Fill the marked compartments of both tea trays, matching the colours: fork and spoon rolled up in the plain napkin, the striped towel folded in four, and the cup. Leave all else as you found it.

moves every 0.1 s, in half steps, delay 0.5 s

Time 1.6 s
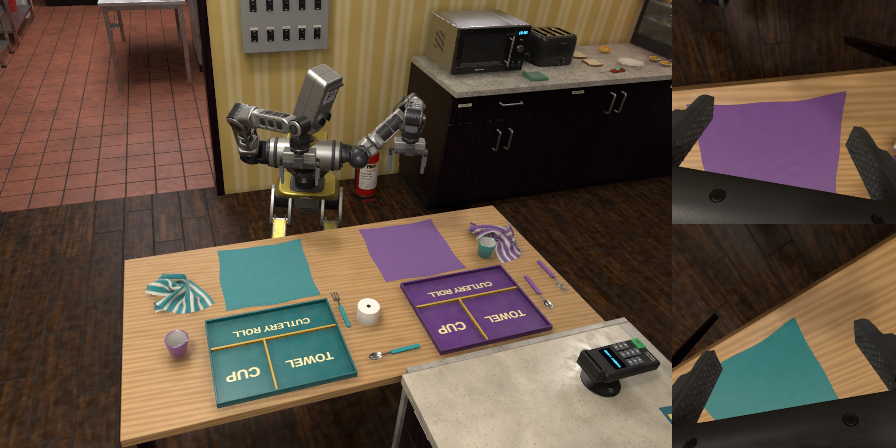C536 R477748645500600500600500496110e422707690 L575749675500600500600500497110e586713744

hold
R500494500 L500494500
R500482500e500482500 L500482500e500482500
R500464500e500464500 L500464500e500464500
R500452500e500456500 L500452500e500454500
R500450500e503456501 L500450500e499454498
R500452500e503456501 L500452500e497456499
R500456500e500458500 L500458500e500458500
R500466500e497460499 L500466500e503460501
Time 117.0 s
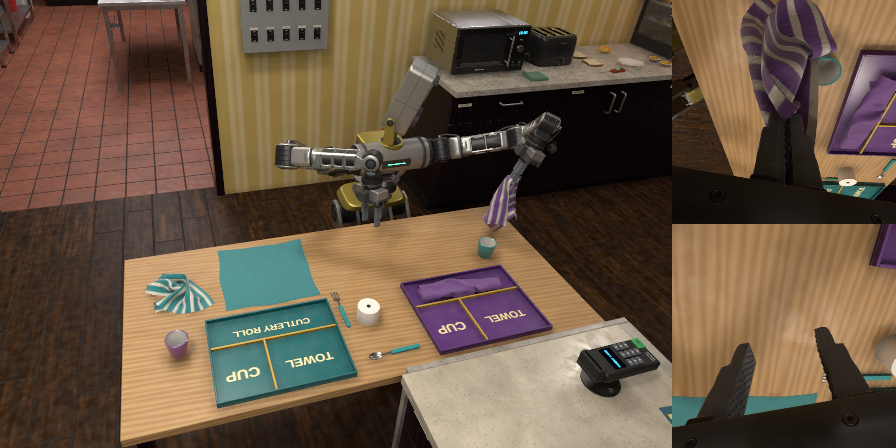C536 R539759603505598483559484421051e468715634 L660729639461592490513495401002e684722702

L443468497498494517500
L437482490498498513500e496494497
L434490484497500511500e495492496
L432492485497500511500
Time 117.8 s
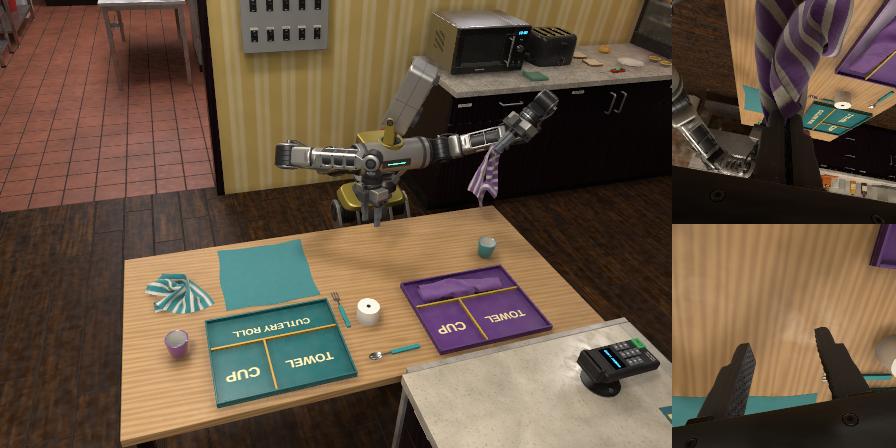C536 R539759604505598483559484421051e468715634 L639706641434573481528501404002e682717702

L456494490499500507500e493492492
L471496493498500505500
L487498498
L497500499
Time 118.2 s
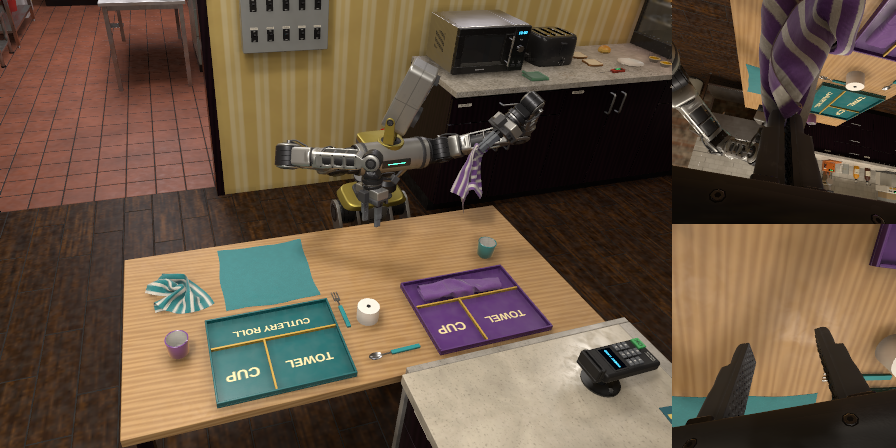C536 R539759603505598483559484421051e468715634 L624705638429568480528501404002e681716699

hold
hold
L500500500
hold
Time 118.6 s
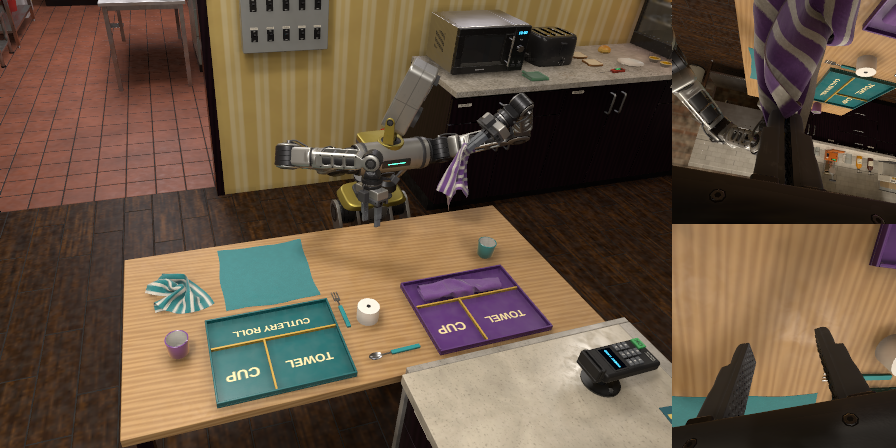C536 R539759604505598483559484421051e468715634 L615704636426564479528500404002e679715697

hold
hold
hold
hold
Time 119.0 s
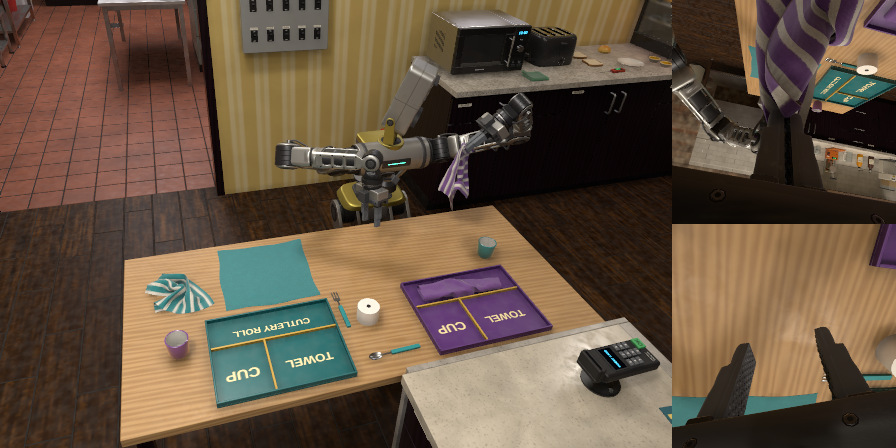C536 R539759604505598483559484421051e468715634 L615704636426564479528500404002e679715697

hold
hold
hold
hold
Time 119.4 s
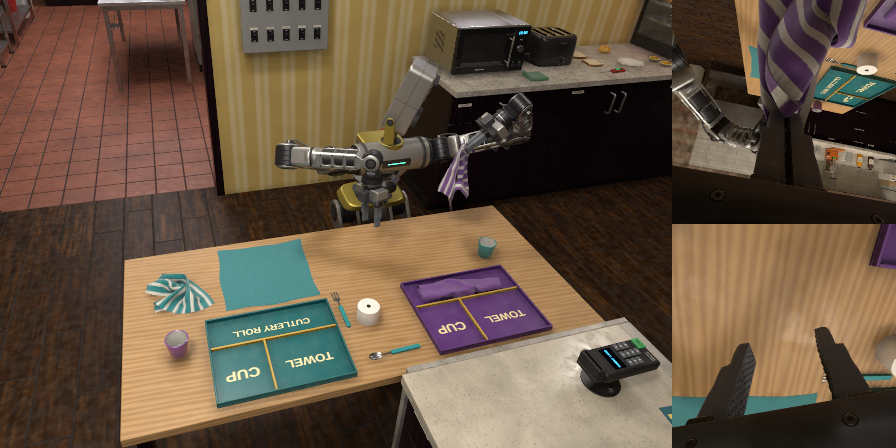C536 R539759604505598483559484421051e468715634 L615704636426564479528500404002e679715697

hold
hold
hold
hold
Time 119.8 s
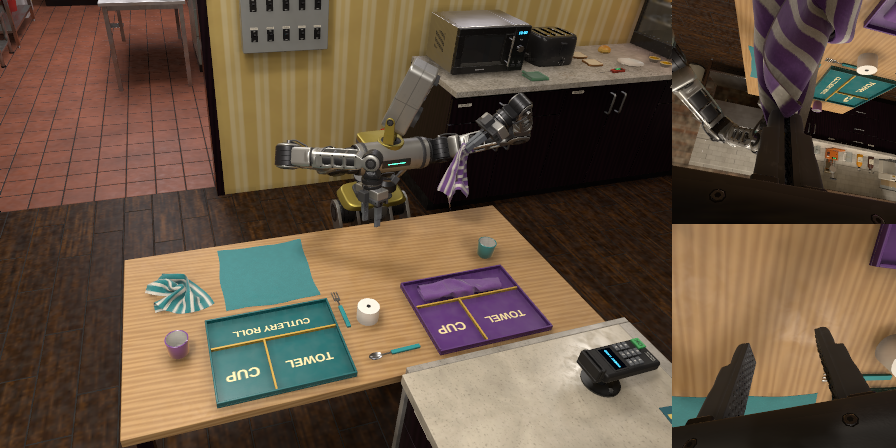C536 R539759604505598483559484421051e468715634 L615704636426564479528500404002e679715697

hold
hold
hold
R503498501503500496500
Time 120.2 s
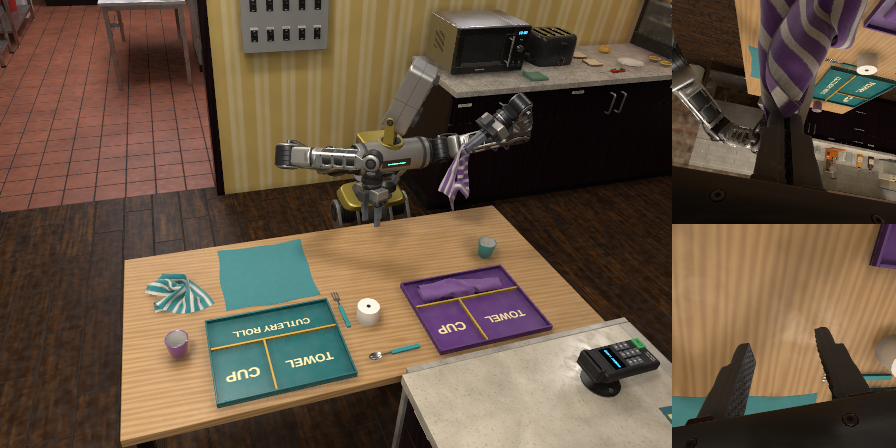C536 R539759604505598483559484421051e468715634 L615704636426564479528500404002e679715697

R505494504507502492500
R507492508512504484500
R510490510515506478500
R513486511516506475500
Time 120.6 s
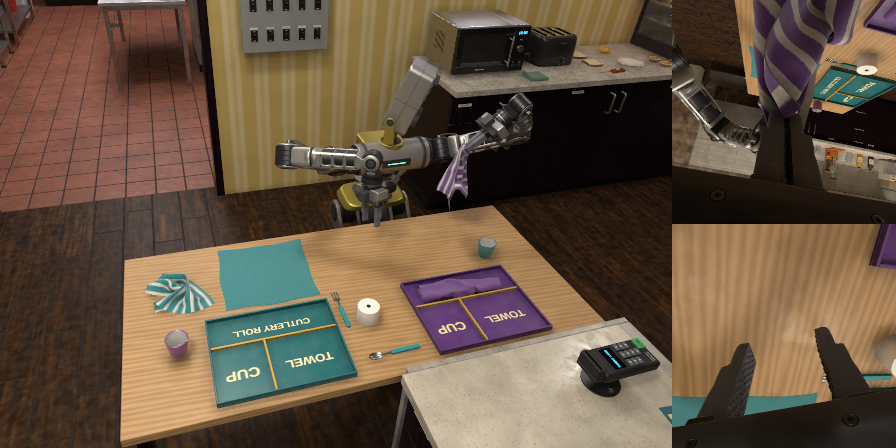C536 R539759604505598483559484421051e468715634 L615704636426564479528500404002e679715697

R514484513518506474500
R514484513519506473500e481514511
R512486514519506473500
R514484513518508474500
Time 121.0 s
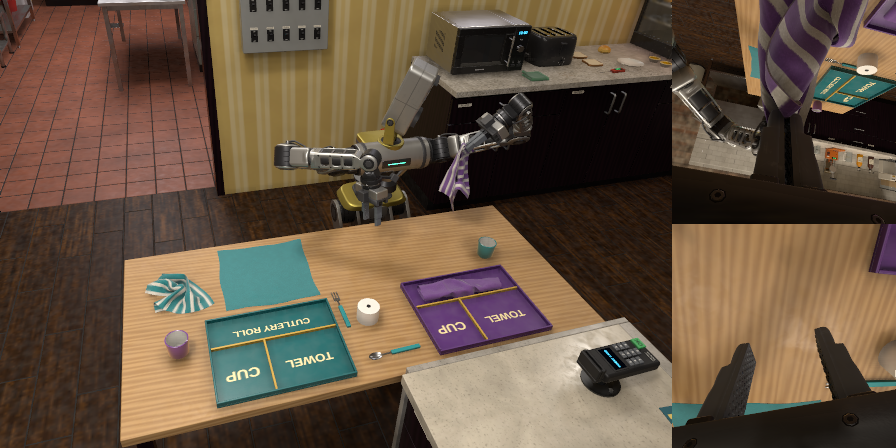C536 R540757605515598491555484418051e466717635 L615704636426564479528500404002e679715697

R514482513519508473500
R514482513519506473500
R514482513518506471500
R514482513517506472500
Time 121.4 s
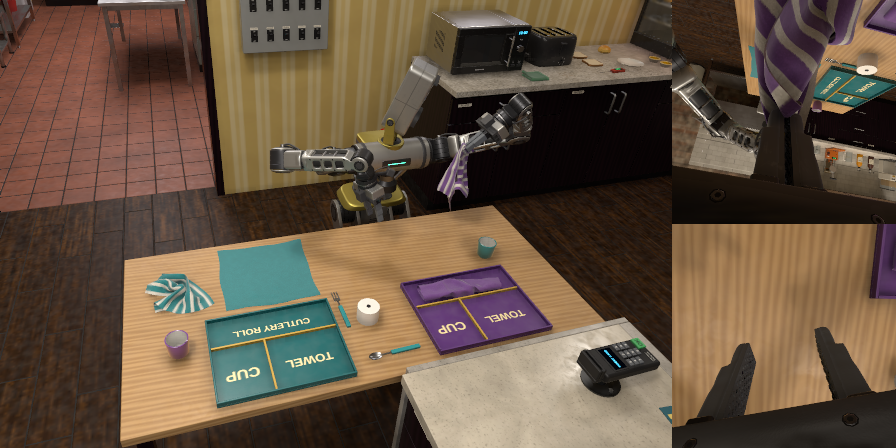C536 R543754607532595502549485414051e462721637 L615704636426564479528500404002e679715697

R514482513518506474500
R517482514519506473500
R521482513518506471500
R527482515516504471500
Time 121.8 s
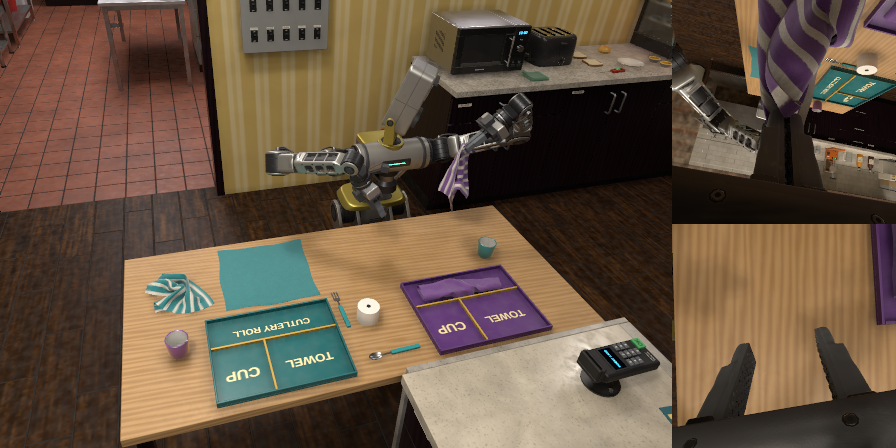C536 R546750610550586512541489410051e458725638 L615704636426564479528500404002e679715697

R531480515513502470500
R534480515513502470500
R534480515513502470500e493512504
R534480515515502469500e495510503
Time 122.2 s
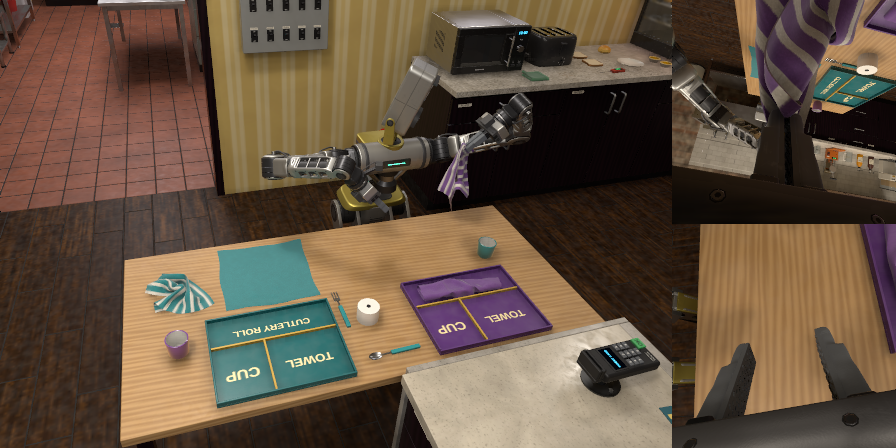C536 R549746613567571520535494407051e455730640 L615704636426564479528500404002e679715697

R534480515515502469500
R533482514513502470500
R529482511510502474495
R521486509509502479500
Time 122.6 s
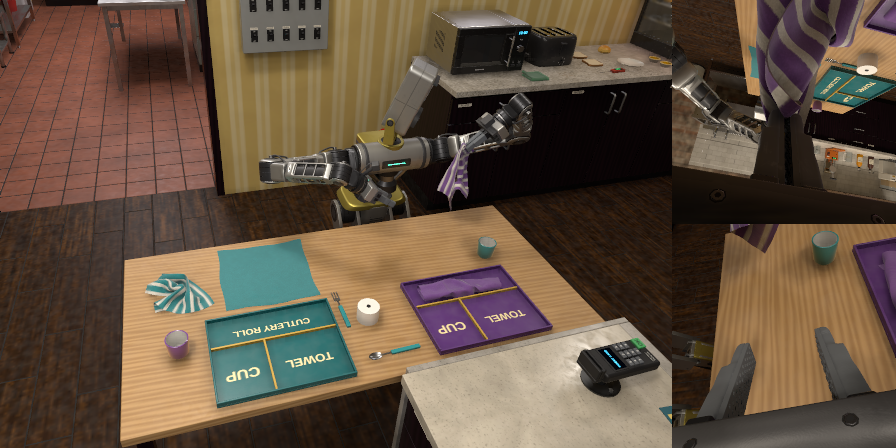C536 R556742617582552525532496405051e453734640 L615704636426564479528500404002e679715697

R513492507507502487500
hold
hold
R500500500
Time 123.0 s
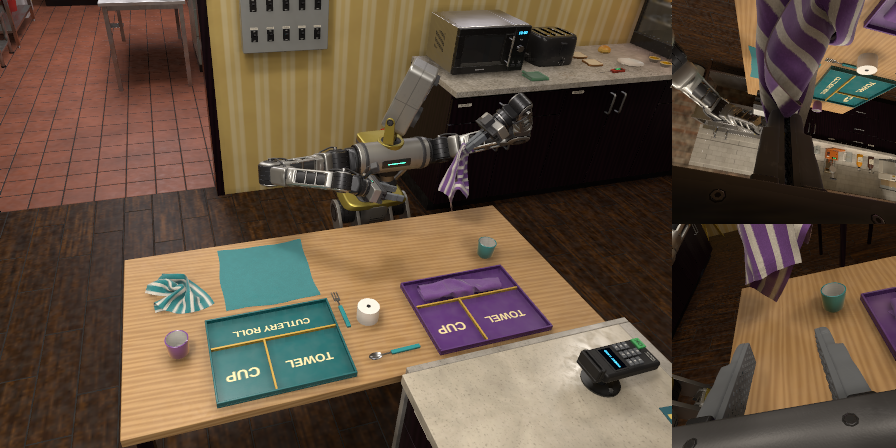C536 R564737620592527528530499405046e453737640 L615704636426564479528500404002e680715697

hold
hold
hold
hold
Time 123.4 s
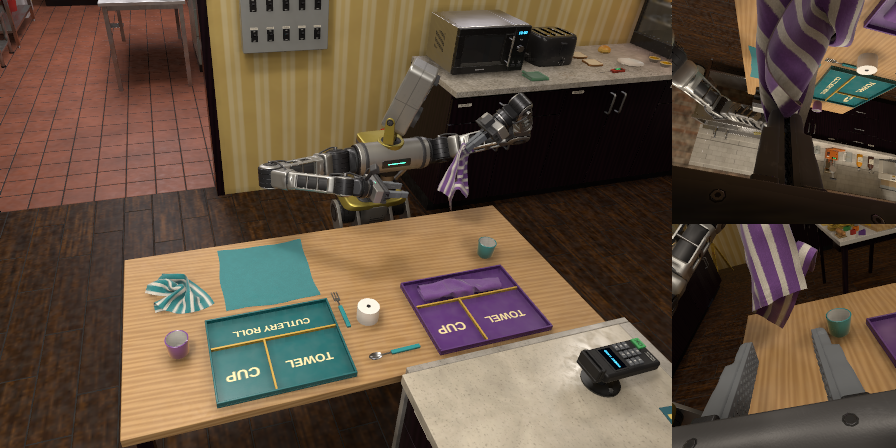C536 R566736621594521528529500404046e453738640 L615704636426564479528500404002e679715697

hold
R506500499501496497500
R512502498501490497500
R522504494503482496500
R531506494504476495500
R536506494503472494500
R537506493503472494500
R536506491503470494500
R536506491503470494500e570500454
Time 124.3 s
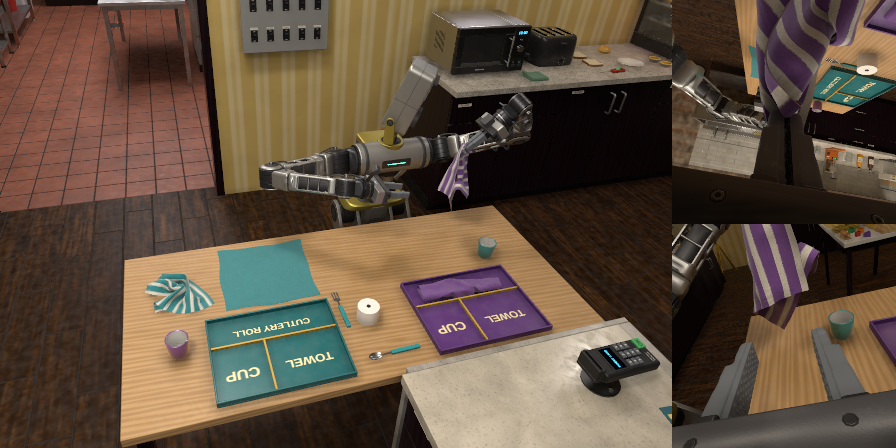C536 R568737620592520533534500406046e456738636 L615704636426564479528500404002e679715697

R538508490506470494500
R538508490504470495500
R536506491503470494500
R536506494503472494495
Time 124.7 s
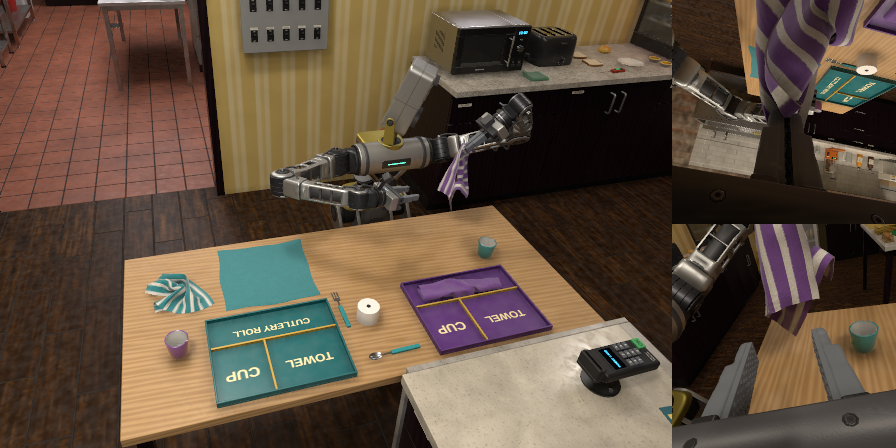C536 R576738619582514555555501417046e469739625 L615704636426564479528500404002e679715697

R537506496504476495500
R537504500505478497500
R538504502505480497500
R539506504505482497500
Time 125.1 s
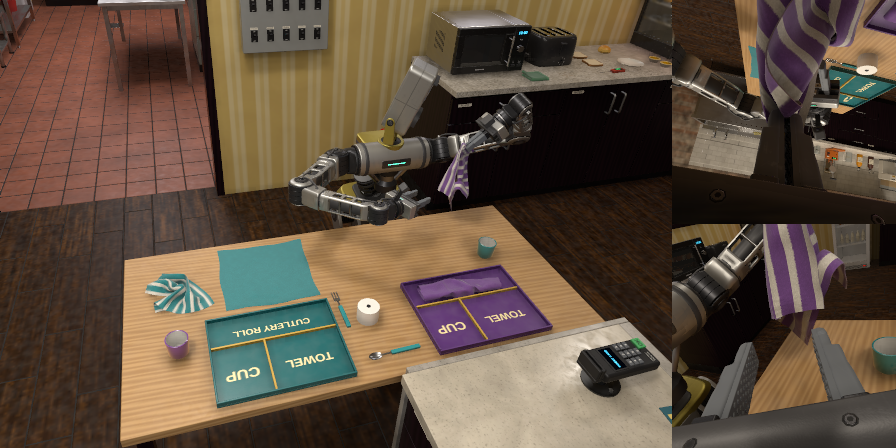C536 R583739617570510571571500430046e487740616 L615704636426564479528500404002e679715697

R536504503505482497500
R531504503505484497500
R523504503503488498500
R515502503502492499500
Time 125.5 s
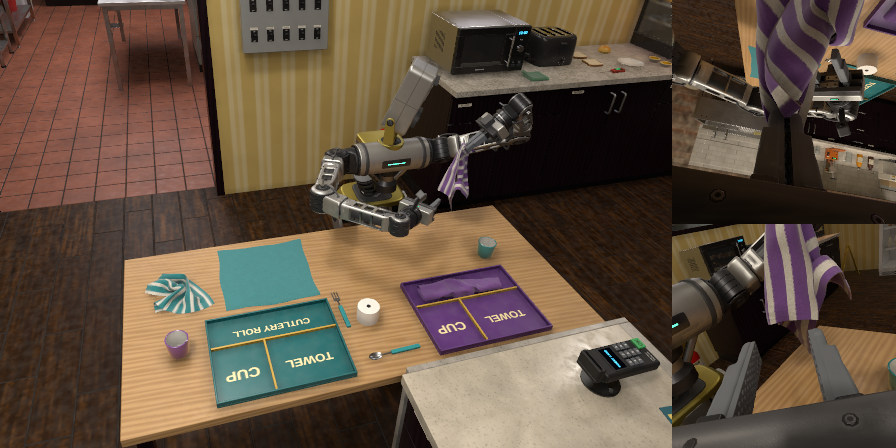C536 R591740616556505583583500444041e504743612 L615704636426564479528500404002e679715697

hold
hold
hold
hold
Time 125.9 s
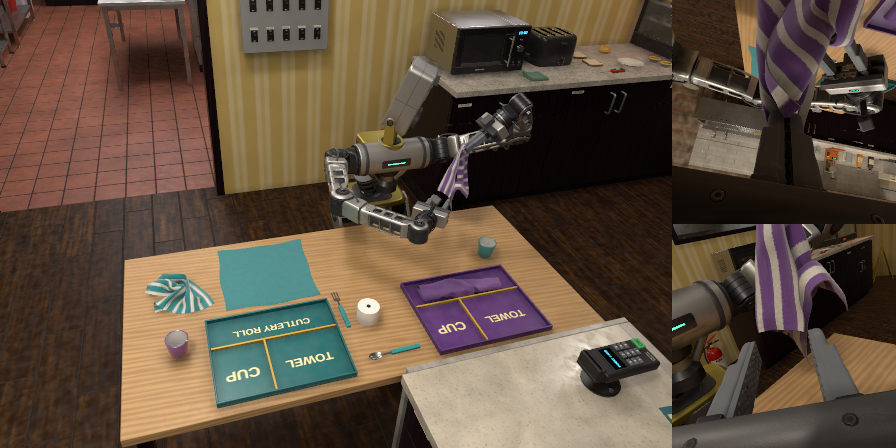C536 R599742617545500589589500455041e518745612 L615704636426564479528500404002e679715697

hold
R502500503
R505500509500500500495
R509500516
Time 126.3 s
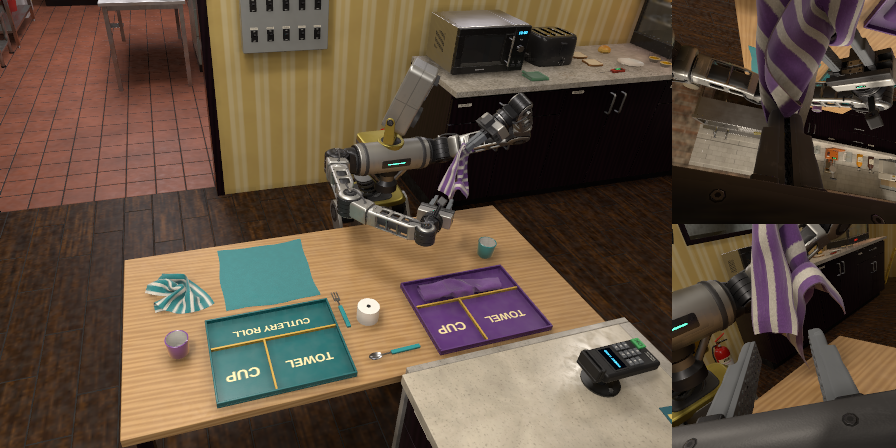C536 R600742617543500590590500457041e520745612 L615704636426564479528500404002e679715697

R511500519
R512502521e497492499
R511502519e494492501
R507500517499500498495
R504500516
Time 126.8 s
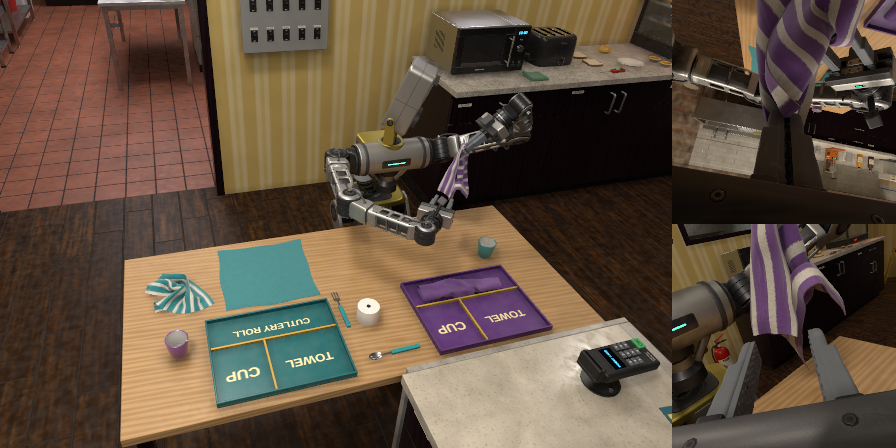C536 R601742619543500591591500457041e520745612 L615704636426564479528500404002e679715697

R503500517
R502500515
R499500514
R500500516
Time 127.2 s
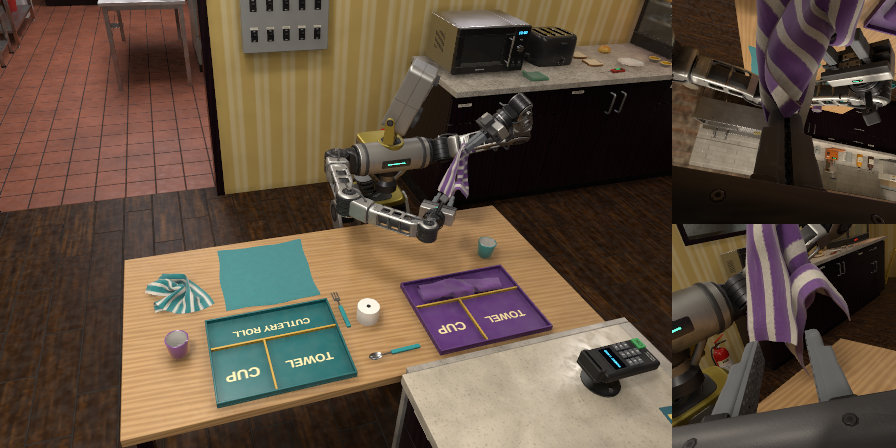C536 R603742623543500590590500457031e519744612 L615704636426564479528500404002e679715697

R500500516500502500497
R498500517
R498500513
R499500507
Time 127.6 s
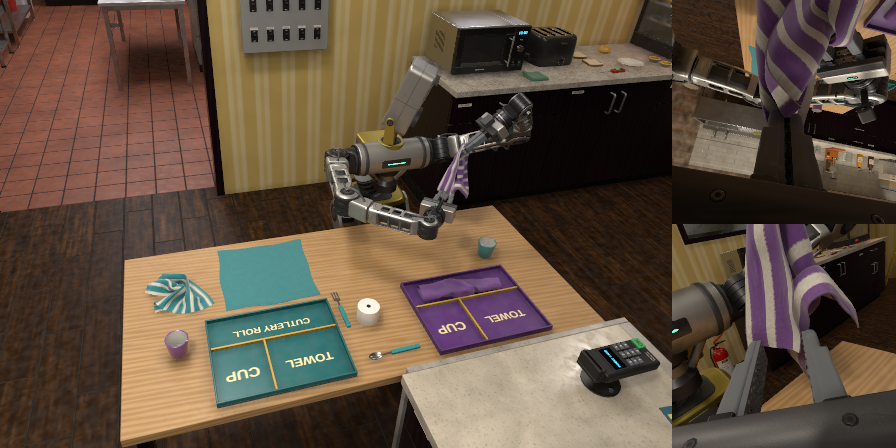C536 R603742626542500591591499458031e517744612 L615704636426564479528500404002e679715697

R500500504
hold
hold
hold
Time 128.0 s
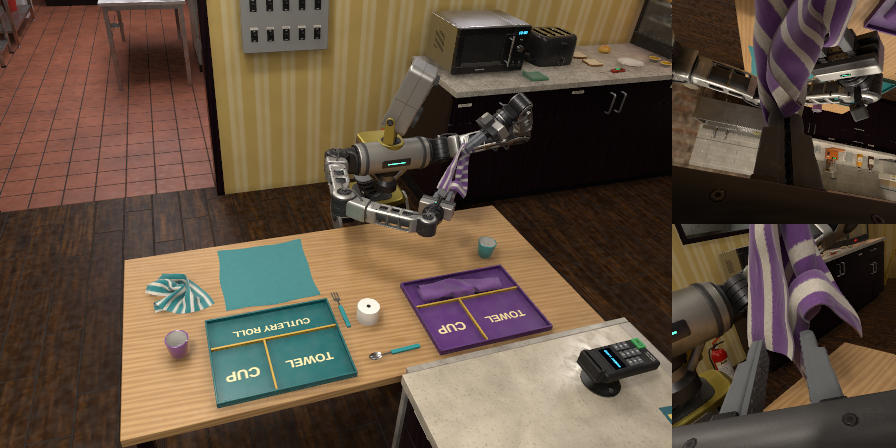C536 R603742630543500590590499457028e515744612 L615704636426564479528500404002e679715697

hold
hold
hold
hold
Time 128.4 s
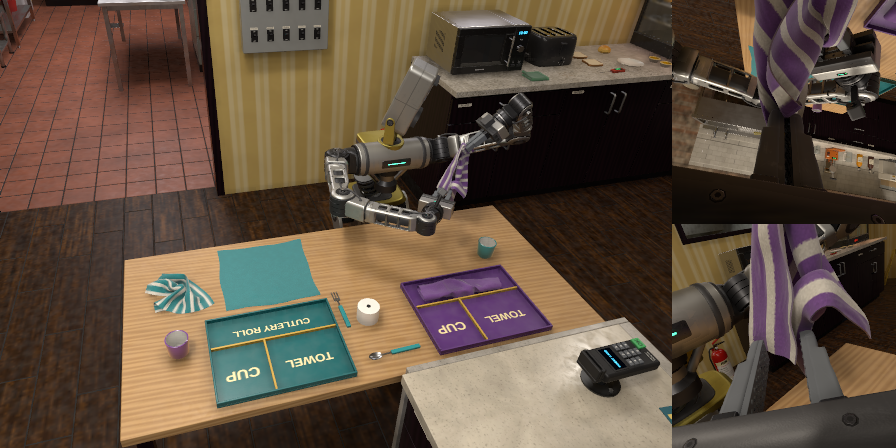C536 R603742631543500590590499457028e514744612 L615704636426564479528500404002e679715697

R500500500500500500495
hold
R500500500500500500496
hold
R500500500500500500495
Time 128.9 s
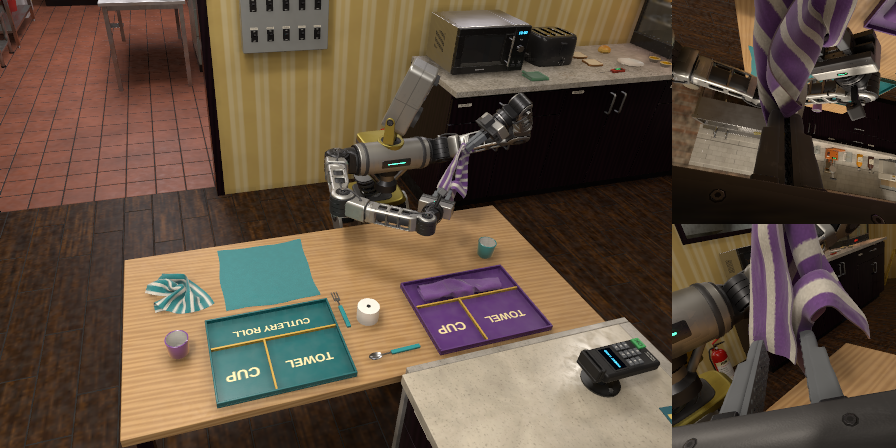C536 R603742630543500590590499457028e514744612 L615704636426564479528500404002e679715697

hold
R500500500500500500496
hold
R500500500500500500497
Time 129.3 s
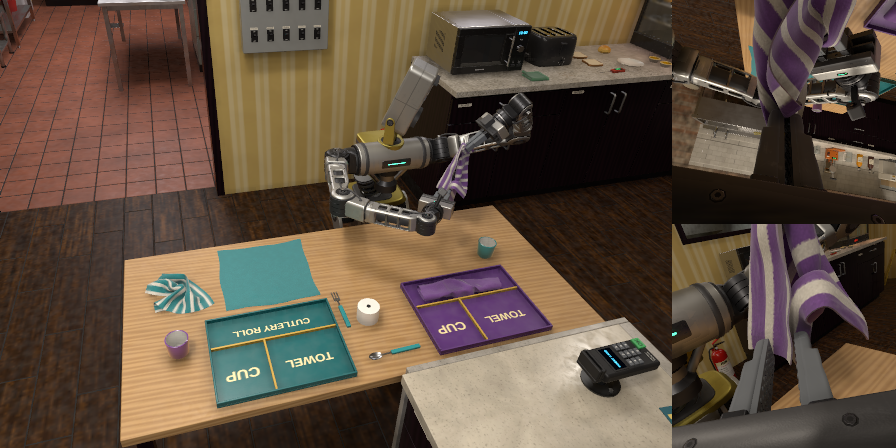C536 R603742630543500590590499457019e514744612 L615704636426564479528500404002e679715697

hold
R500500500500500500497
hold
hold
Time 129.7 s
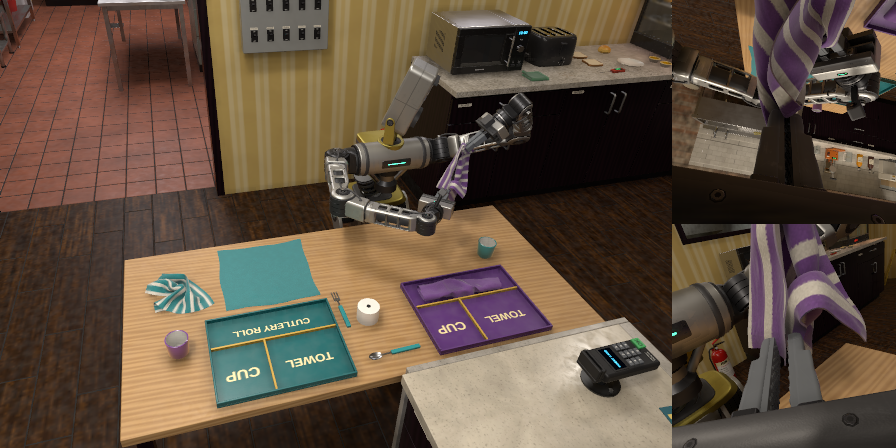C536 R603742630543500590590499457009e514744612 L615704636426564479528500404002e679715697

R500500500500500500504
hold
hold
hold
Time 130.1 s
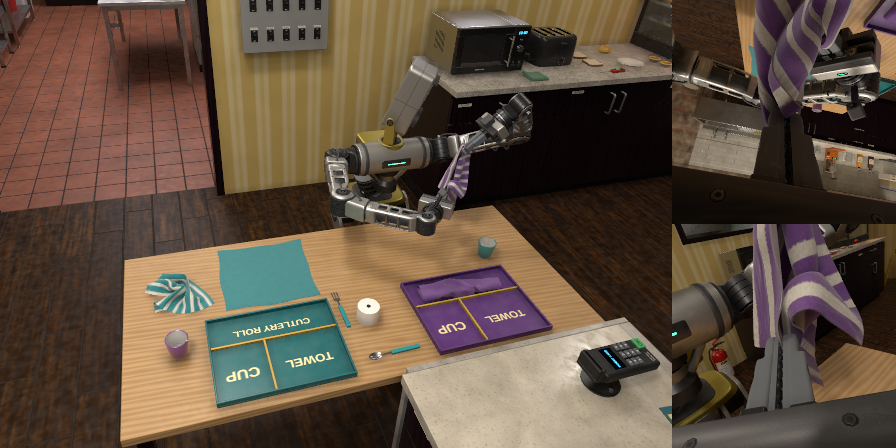C536 R603742630543500590590499457002e514744612 L615704636426564479528500404002e679715697

hold
R496498497497502504500 L500502500
R493498495494504506500 L501504497
R489496492489510509500 L502506495501498497500
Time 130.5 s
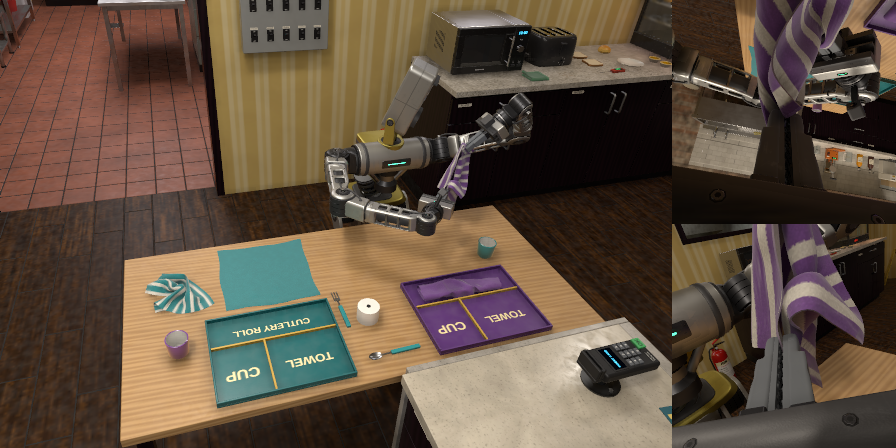C536 R603742630543500590590499457002e514744612 L615704636426564479528500404002e679715697

R484496488485516513500 L502510495
R479494487481518515500 L502512495501500497500
R478494485479518516500 L501514493503500496500
R478494485479518516500 L501514493502500495500
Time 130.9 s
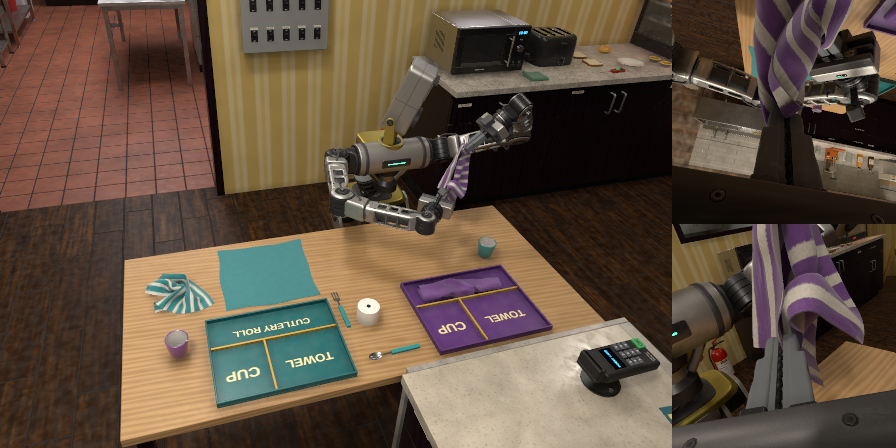C536 R602742630544503590590500456002e513743612 L615704636426564479528500404002e680715697

R475494484480518518500 L501512493
R475494484480518518500 L503512494501498497500
R477494483479518516500e465454520 L503514494503498496500
R477494483479518516500e469452522 L502512495500500496500
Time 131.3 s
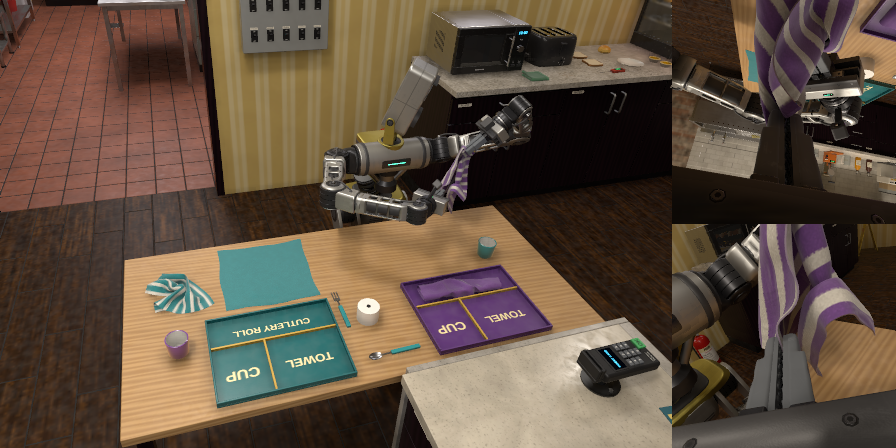C536 R598741627554519582583503444002e504736613 L616707634428566479528501404002e679716697

R477492483479518516500 L501512493500500496500
R477492483480518518500 L501514493
R478494485481518520500 L501516493501500497500
R480494488482516521500 L502518495501500497500
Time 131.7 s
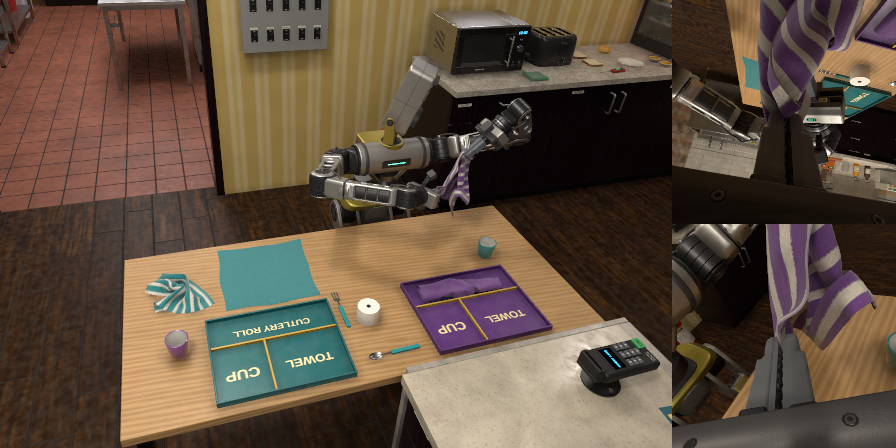C536 R593739624561538570574503433002e495727616 L616710633430568479529501404002e679716696

R482492489483514523500 L502520495
R484492493486514524500 L501520493
R487492493487514526500 L499520494
R485492494485514527500 L499522494e504504507
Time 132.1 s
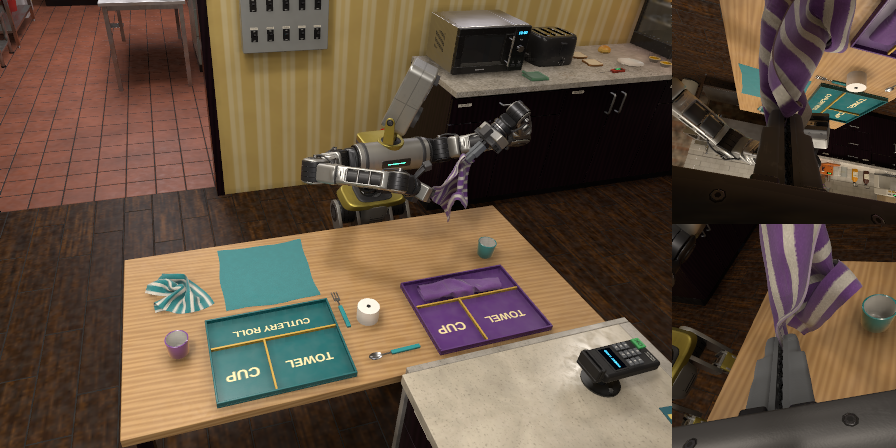C536 R588738620563558552563502422002e489718621 L616713631432570480529500404002e679717695

R487490493485514527500 L499522494
R485490494487514526500 L500522496
R485490494487514526500e517460527 L499522494
R485492494487514526500e520460528 L499522494
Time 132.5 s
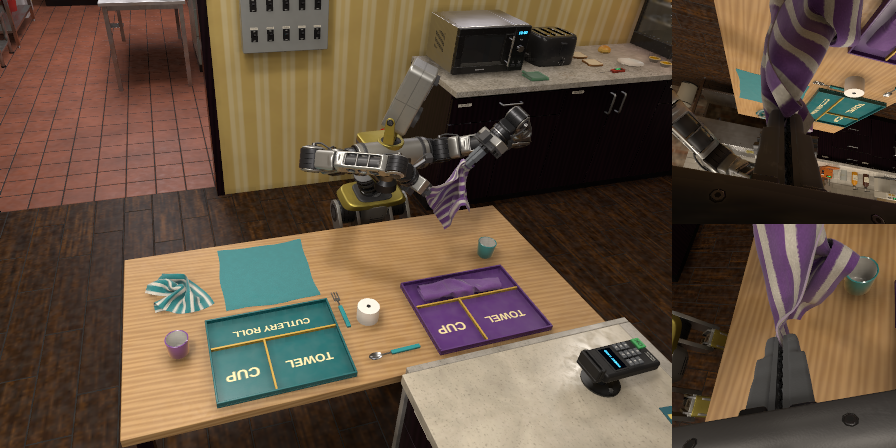C536 R585736618556572540555504417002e489709626 L616717630432571480529500404002e680718695

R485490494487512526500 L500522496
R484490493487512526500 L500522496
R485490494487514526500 L499522494
R485490494487514526500 L499522494
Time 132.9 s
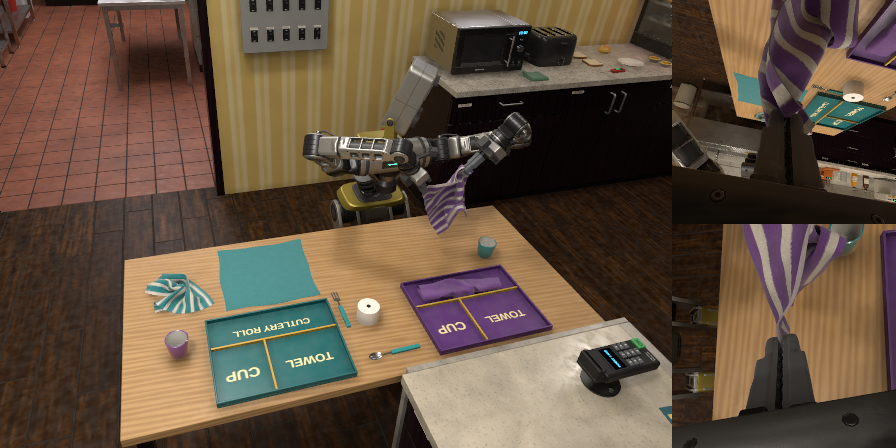C536 R581734617545586526545504411002e492701631 L616722629432571480529500404002e681720696

R486490496488510523500 L500518496
R489492497491508517500 L500514496
R492496498494506510500 L501510497
R496498497
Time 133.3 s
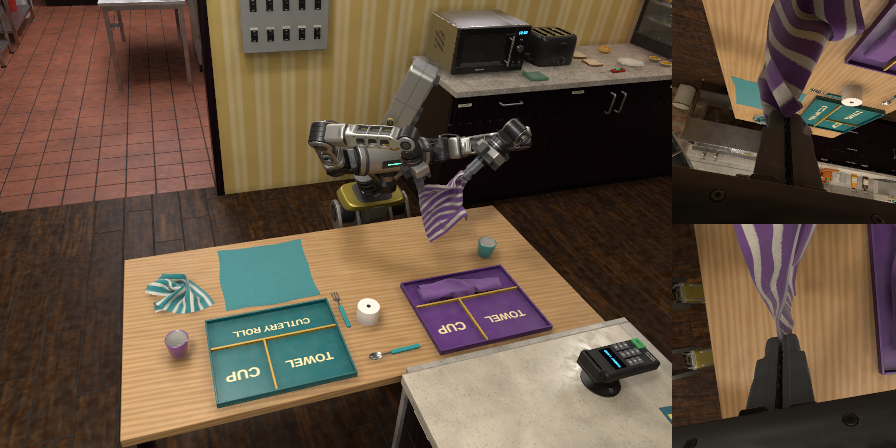C536 R578732616529595514535503406002e497694636 L616727628432571480529500404002e682722696

L500500500
hold
hold
hold
